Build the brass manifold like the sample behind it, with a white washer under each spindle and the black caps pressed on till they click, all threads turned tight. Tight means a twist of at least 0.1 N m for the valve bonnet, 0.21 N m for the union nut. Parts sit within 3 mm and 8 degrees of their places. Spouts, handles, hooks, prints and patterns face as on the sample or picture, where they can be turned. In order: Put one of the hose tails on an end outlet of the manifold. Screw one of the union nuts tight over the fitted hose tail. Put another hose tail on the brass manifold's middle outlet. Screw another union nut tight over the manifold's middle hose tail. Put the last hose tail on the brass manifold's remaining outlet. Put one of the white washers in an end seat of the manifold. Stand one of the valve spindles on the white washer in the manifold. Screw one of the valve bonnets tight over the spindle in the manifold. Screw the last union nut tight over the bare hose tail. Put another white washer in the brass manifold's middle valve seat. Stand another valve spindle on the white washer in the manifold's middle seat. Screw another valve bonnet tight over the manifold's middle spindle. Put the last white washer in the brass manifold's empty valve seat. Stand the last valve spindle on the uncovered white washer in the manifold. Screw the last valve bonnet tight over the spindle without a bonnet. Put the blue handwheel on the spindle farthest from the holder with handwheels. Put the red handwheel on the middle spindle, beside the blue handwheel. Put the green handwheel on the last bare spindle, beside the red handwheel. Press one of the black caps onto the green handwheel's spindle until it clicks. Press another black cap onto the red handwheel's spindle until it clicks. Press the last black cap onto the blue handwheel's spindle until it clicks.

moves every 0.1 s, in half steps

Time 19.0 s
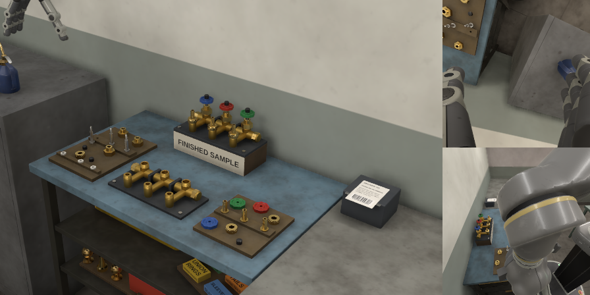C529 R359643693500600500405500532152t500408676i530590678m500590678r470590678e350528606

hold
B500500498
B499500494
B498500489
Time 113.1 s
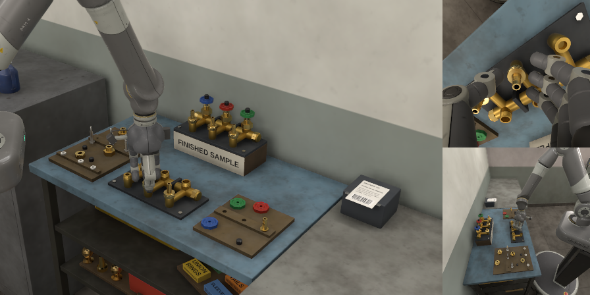C529 R454715594500600500466500594037t500469676i530529678m500529678r470529678e418561560

R500500500500396500500
R500500500500396500500
R499502497500394500500
R498504495500394500500e514508473
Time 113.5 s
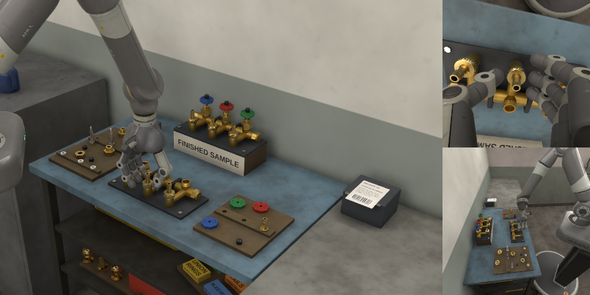C529 R454715593500600500413500549037t500469676i530529678m500529678r470529678e421562553

R502508494500396500500
R504510495500404500500
R502508494500440500500
R501502498
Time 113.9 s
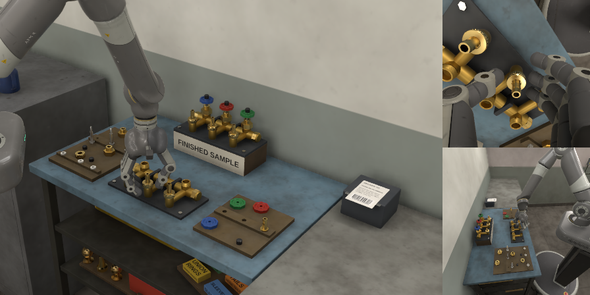C529 R455717592500600500401500483037t500469676i530529678m500529678r470529678e425565548

hold
hold
R501500498500502500500t500503500i500497500m500497500r500496500
R500500500500504500500t500511500i500489500m500489500r500489500
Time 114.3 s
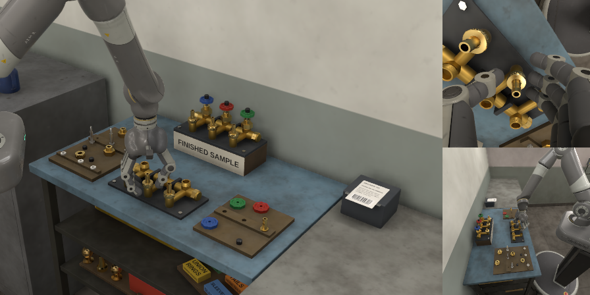C529 R455717592500600500401500484034t500470675i530527678m500528678r470527678e425565548

R500500500500506500500t500511500m500489500r500488500
R500500500500508500500t500511500i500489500m500489500r500488500
R500500500500510500500t500503499i500500499m500498499r500499500
R498500499500518500500t500513494i500496498m500492496r500497497
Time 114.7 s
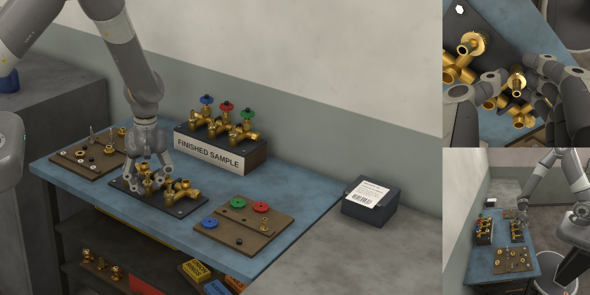C529 R455717592500600500400500492024t500477676i530518677m500523679r470516678e425565548

R496500499500552500500t500523488i500492496m500486494r500493495
R494500498500586500500t500526487i500490496m500483494r500490495
R494500500500600500500t500525488i500491497m500480494r500491497
R491498501500602500500m500478493
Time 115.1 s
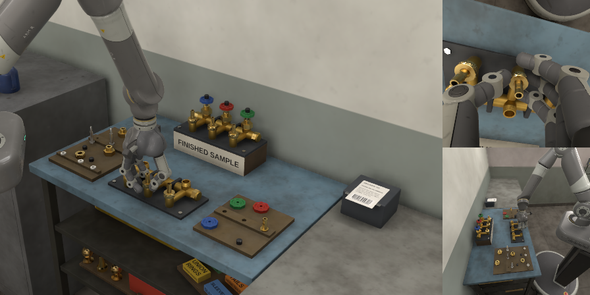C529 R454717592500600500415500553020t500481674i530507673m500525679r470508674e422563553

R492498504500602500500m500477492r500496499
R494498504500602500500t500523490i500498500m500476492
R495498507500602500500m500475491
R497498507498602499500
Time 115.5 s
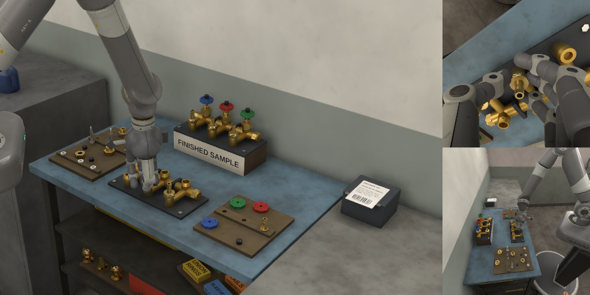C529 R453717592499600500478499598020t500482674i530505673m500525679r470508674e419561560

R497498507498602499500
R499498508499604497500
R501500509501604498500
R504500508500602500500
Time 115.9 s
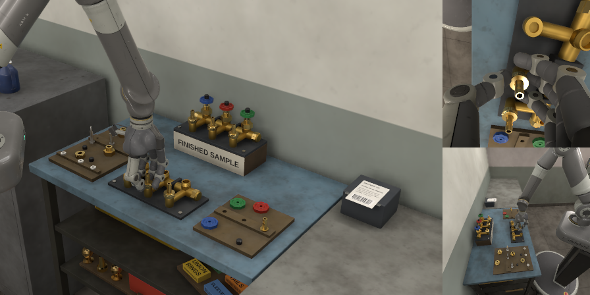C529 R452717594500600501555499584020t500482674i530505673m500525679r470508674e415560568

R504498508500602500500
R506498507498602499500
R507500505498602499500
R507500503500602500500
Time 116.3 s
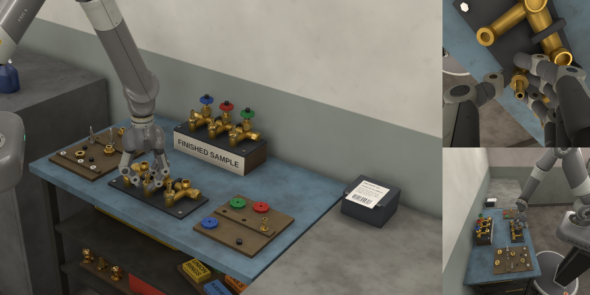C529 R453717595500600500598500520020t500482674i530505673m500525679r470508674e411561576

R508500501500602500500
R508498501499602502500m500473491r500497500
R509498499500602500500e480508542
R508500496500604500500
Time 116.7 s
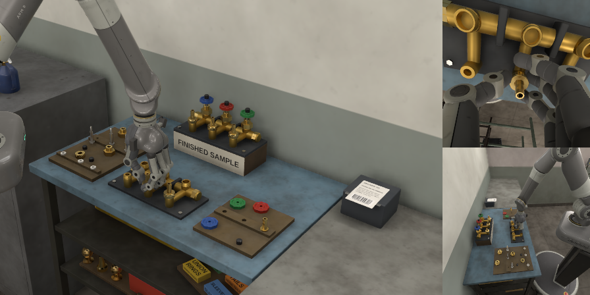C529 R454717596501600500584500445019t500482674i530505673m500525679r470510676e407562584

R507500494500604500500m500474490r500495498
R503502491499604502500t500523490i500498500m500473490r500491496
R503502491499604502500
R499502491499604502500m500474490r500488495
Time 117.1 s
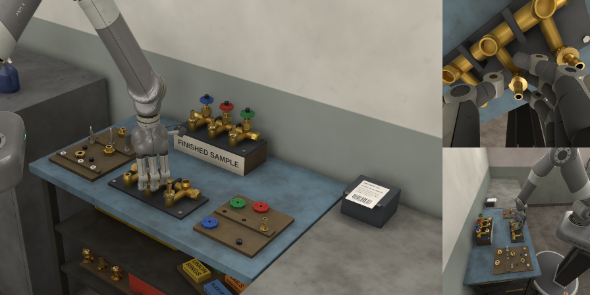C529 R457717595500600500520500402018t500482675i530503673m500523679r470514677e403565592

R495502492499604502500
R495502492500600500500
R491502497500576500500m500478491r500485493
R489502500499550502500
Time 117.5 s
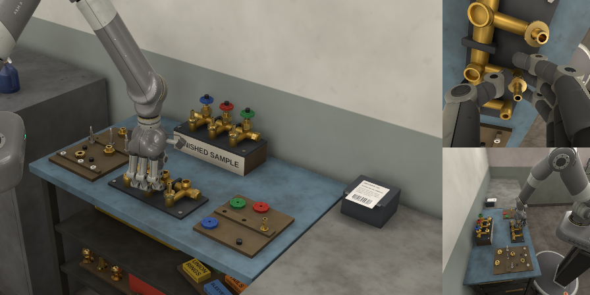C529 R458717593501600499457500410013t500483675i530503673m500520678r470517677e399568600

R497498501500488500500t500522490m500481492r500480492
Rt500524487m500484494r500484494
hold
R494500504
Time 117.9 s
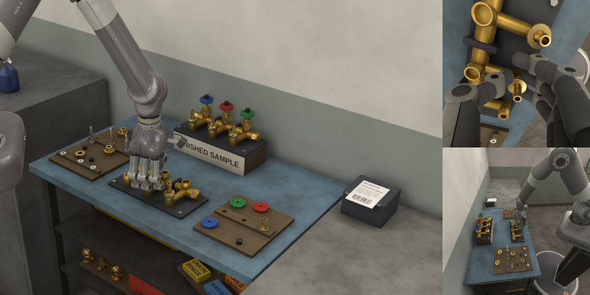C529 R458717593501600499465500406011t500484674i530503673m500519678r470518678e399568599

hold
R492498504502502501500
R493498502502518501500
R490498503502534501500
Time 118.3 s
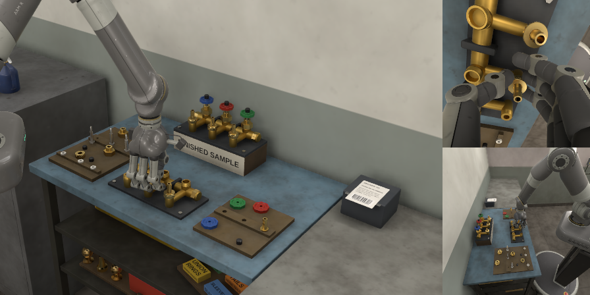C529 R458717593501600500456500410011t500485674i530503673m500519678r470519678e399568600

R488498504502544501500t500522489r500482493
R483500504501550503500
R480502508501550503500r500478492
R479502511501546503500r500480493
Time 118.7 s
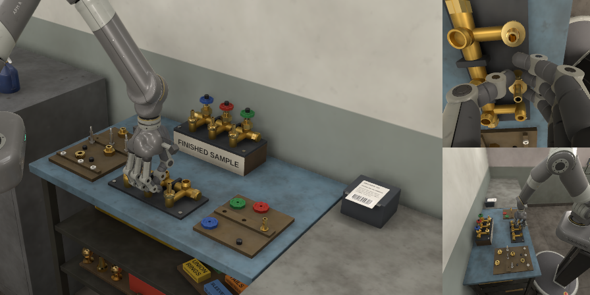C529 R458717591501600500427500432009t500486673i530503673m500518678r470521679e397570604

R480502514501536503500
R480502514501526503500
R481500516504514501500
hold
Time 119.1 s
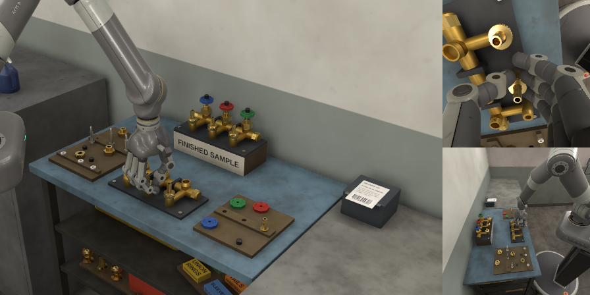C529 R457717591501600500417501444006t500487673i530503673m500516678r470521679e395571606

hold
R482500519501536503500t500521489i500499499m500485494r500479493
R480500518501572503500
R499500504500490500500
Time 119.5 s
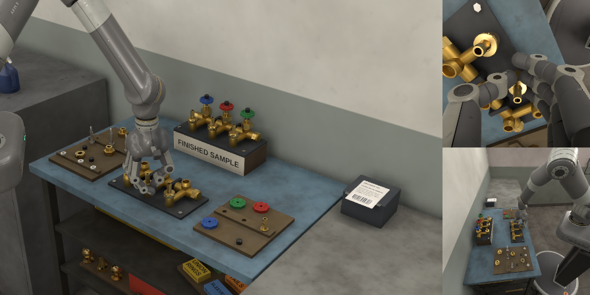C529 R456717590501600499405501468002t500489672i530502672m500514677r470522679e393573609

R503500510
hold
Rt500517491i500499500r500477491
R496500509
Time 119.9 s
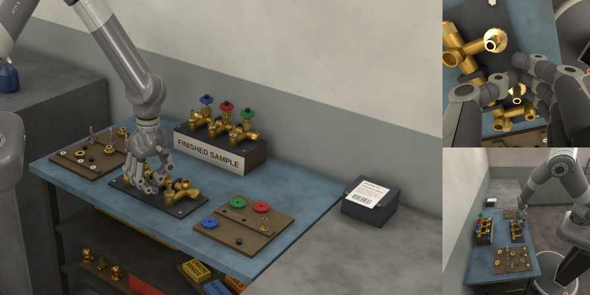C529 R457717590501600499413501450000t500491671i530502672m500512677r470522679e395572607

R496500509500502500500t500516492i500500501m500489496r500477492
R494500511500514500500
R493500512502530501500t500514493i500501501m500490496r500478492
R492500516502544501500m500491496
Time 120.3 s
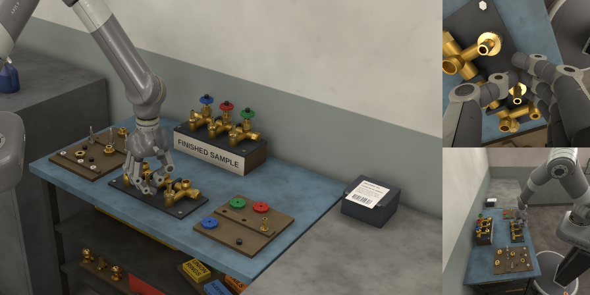C529 R457717589501600499406500465000t500491671i530502673m500512677r470523680e394573608

R490500522502550501500t500513494r500477492
R488500526502550501500i500501501r500479493
R489500530502548501500t500512495m500492497
R492502533504538500500t500512495i500502501
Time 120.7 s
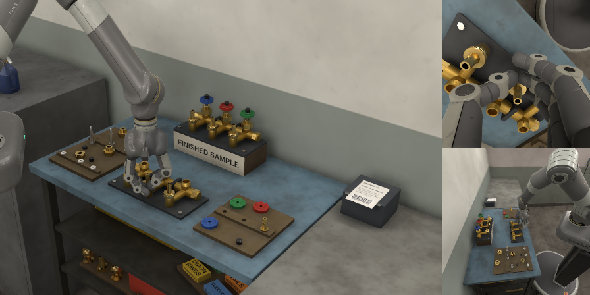C529 R455717589500600498400500497000t500491672i530503674m500510676r470524680e390576613

R496502535504528500500r500479493
R498500535504516500500t500508497m500497499r500480494
Rt500506498i500502501m500498499r500481494
R501500537t500505499m500499500r500482495
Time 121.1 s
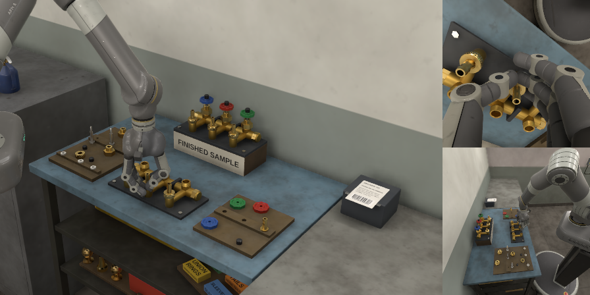C529 R454717588501600499401501510000t500491673i530505675m500508676r470522680e389577615

Rt500504499i500503501m500500499r500484495
R502502535t500503498i500503501m500499499
R499504525t500499500i500507502m500502500r500490496
R498504516t500488501i500515502m500511501r500500497
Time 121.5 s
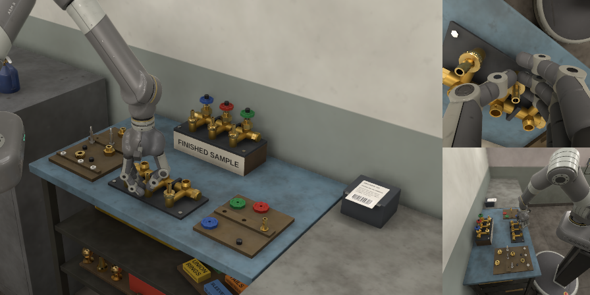C529 R454716589501600499401501511001t500488673i530510676m500512677r470521680e389577614

R499504515t500480502i500520502m500514501r500508498
R500504513t500480502i500517501m500515500r500509498
R497502507t500485501m500514500r500508500
R499502504t500493501m500507501
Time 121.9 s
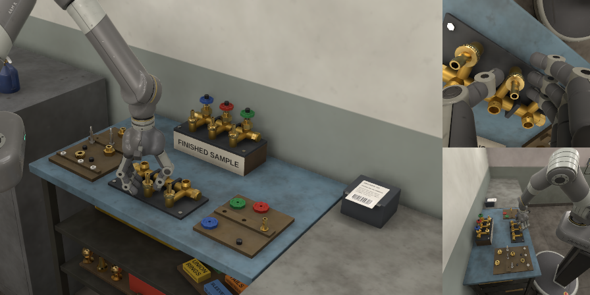C529 R454717591501600500401501510036t500469676i530528678m500528677r470529678e389577614

R501502509t500498500
R501504513t500501500m500499500
R500502511500488500500
R500500504500472500500
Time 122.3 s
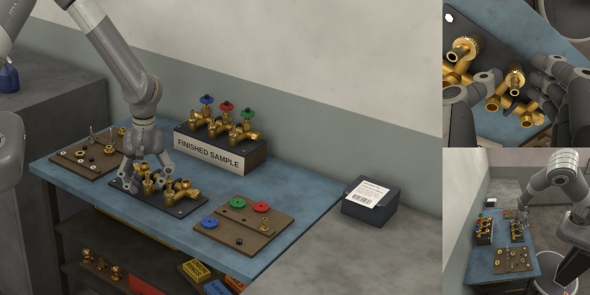C529 R454718593501600500400501503040t500467676i530530678m500530678r470530678e388577615

R502500501500444500500
R504500501500418500500
R506500502500406500500
R503500503500404500500
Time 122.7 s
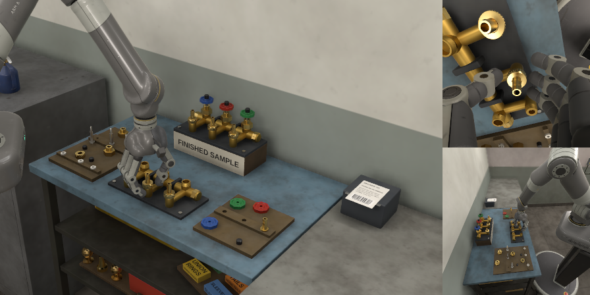C529 R455718593500600500412500452039t500467676i530530678m500530678r470530678e393572608

R500500504500406500500
R500498504500410500500
R501500503500428500500
R501500503500448500500
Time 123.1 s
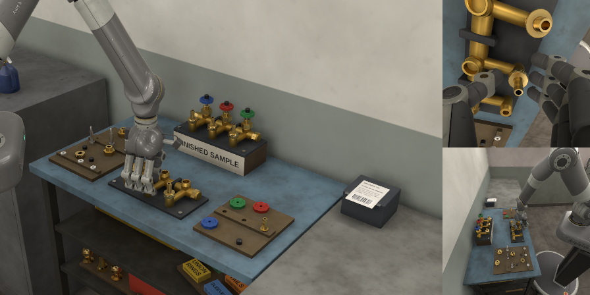C529 R455718594500600500465500406039t500468676i530530678m500530678r470530678e398568600

R501500503500472500500
hold
hold
Rt500503500i500498500m500497500r500496500
Rt500511500i500489500m500489500r500488500
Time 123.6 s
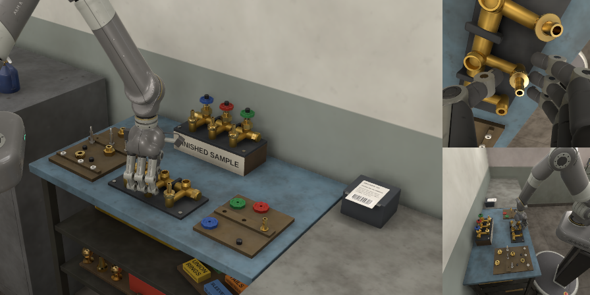C529 R455718595500600500473500404038t500468676i530529678m500530678r470529678e399567599

R500500500500502500500t500512500m500489500r500488500
R500500500500504500500t500512500i500489500m500501500r500487500
R500500500500504500500t500510500i500494500r500494500
R500502500500504500500t500499500i500496500r500495500
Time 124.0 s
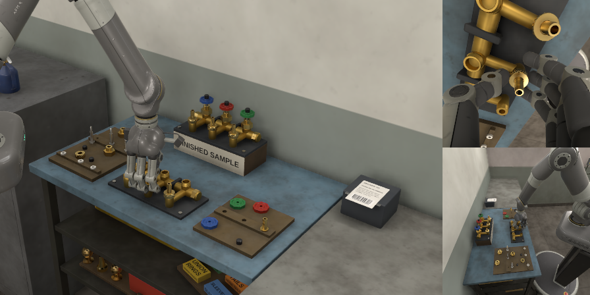C529 R455717594500600500471500404026t500478676i530518678m500528679r470516678e399567599

R499502497499504502500i500496500
R500502496499506502500t500511496i500496499m500491498r500494498
R501502498500506500500t500523490i500491496m500486496r500490495
R501502498500506500500t500531485i500488494m500483494r500486493
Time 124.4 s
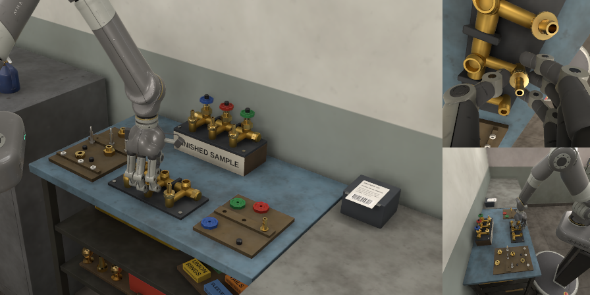C529 R455718595500600501467501406024t500481676i530512677m500528678r470509676e399568600

R500500496500508500500t500528486m500482494r500490495
R498500493498510499500t500526487i500495498m500480494
R497500490498510499500t500524488r500498500
R497500490500512500500
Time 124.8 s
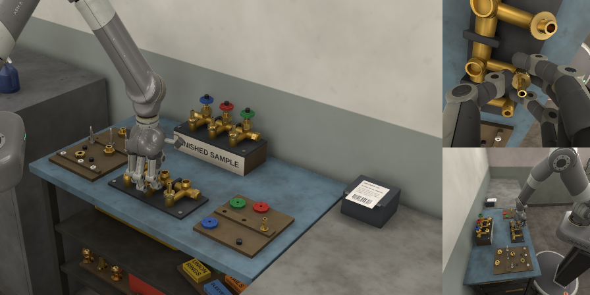C529 R456718595500600500461500408022t500484674i530503672m500529678r470500672e398568601

R497500490502514501500
R495500490500514500500
R495500490499514502500
R495500490499514502500
